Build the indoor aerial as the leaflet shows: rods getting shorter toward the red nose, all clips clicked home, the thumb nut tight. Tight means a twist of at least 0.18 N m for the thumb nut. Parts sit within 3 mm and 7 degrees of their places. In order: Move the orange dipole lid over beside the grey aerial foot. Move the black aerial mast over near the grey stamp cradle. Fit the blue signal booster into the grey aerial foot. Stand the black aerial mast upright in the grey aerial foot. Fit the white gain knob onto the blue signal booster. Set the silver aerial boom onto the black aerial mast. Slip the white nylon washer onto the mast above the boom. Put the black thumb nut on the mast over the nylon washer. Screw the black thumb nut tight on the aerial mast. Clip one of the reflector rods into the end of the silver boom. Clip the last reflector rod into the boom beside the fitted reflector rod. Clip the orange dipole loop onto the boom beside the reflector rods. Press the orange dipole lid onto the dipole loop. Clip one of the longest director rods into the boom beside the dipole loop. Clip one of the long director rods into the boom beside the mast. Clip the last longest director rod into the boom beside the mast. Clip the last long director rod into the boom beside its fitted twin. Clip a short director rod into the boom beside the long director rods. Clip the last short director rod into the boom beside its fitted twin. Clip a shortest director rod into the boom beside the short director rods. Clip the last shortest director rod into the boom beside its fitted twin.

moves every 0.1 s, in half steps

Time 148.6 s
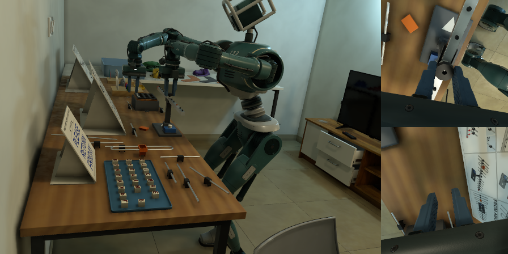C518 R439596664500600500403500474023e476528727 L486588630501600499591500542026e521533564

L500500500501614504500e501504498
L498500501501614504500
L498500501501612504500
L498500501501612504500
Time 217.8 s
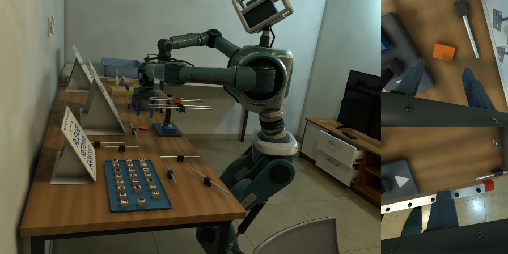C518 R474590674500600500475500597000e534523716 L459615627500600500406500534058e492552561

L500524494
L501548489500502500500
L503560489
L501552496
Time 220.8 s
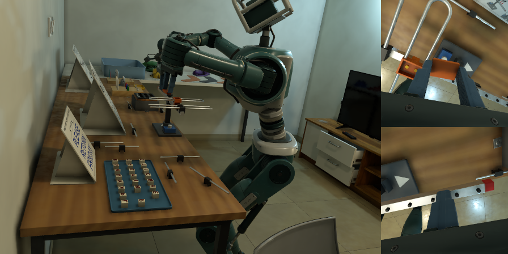C518 R474590674500600500475500597000e534523716 L485577604489599502450493586039e492530529

L551476460500538506500
L546486464502536506500
L539492470501530504500
L524498483
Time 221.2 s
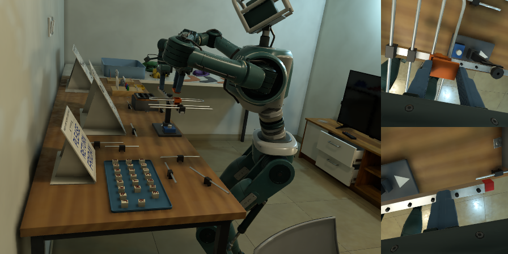C518 R474590674500600500475500597000e534523716 L494574597486599505472491595039e494529520

L508500493500506500500
hold
hold
L501512502496500501500
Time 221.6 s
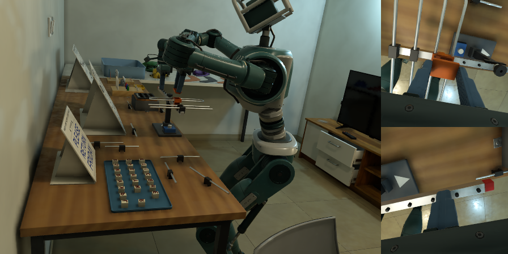C518 R474590674500600500475500597000e534523716 L494574596487599506473491596039e494529519

L501522504
L501526504496500501500
L501520502
L501516502
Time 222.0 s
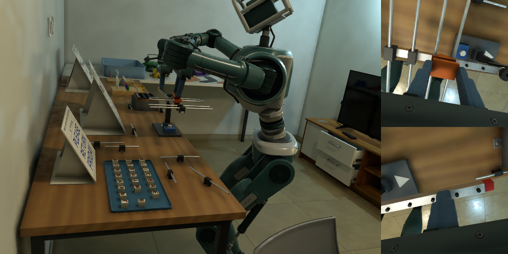C518 R474590674500600500475500597000e534523716 L495579597486599503473493596039e493531521

L500512500
L504506499
L507502496
L505502496498500494500
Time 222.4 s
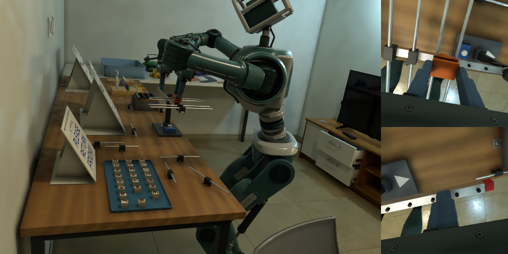C518 R474590674500600500475500597000e534523716 L495581597486599503473493596039e493531521

L502504499497500488500
L500506500494500485500
L498508501494500485500
L498508501496500487500
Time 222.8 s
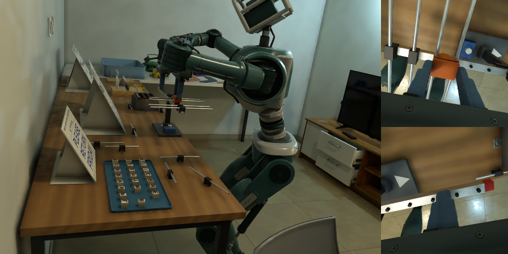C518 R474590674500600500475500597000e534523716 L495582597496600499472499596039e492533522

L498506501497500488500
L498506501
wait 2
L498512501
L498518501e500500500
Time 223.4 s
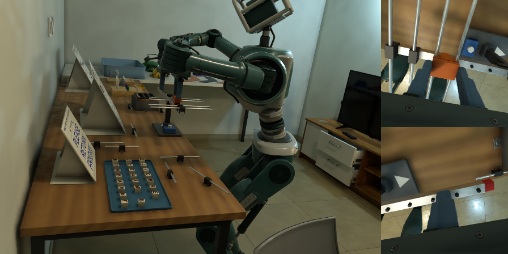C518 R474590674500600500475500597000e534523716 L495582597500600499472501596039e492534523

R500504500 L498522501
L498528501
L498530501
L498532501
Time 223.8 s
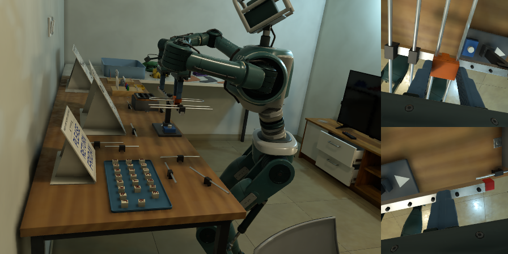C518 R474590674499600500475500597000e534523716 L495582597499600499472501596039e492533523

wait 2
L498524501
L498516501
L498508501
R500502500 L498504501
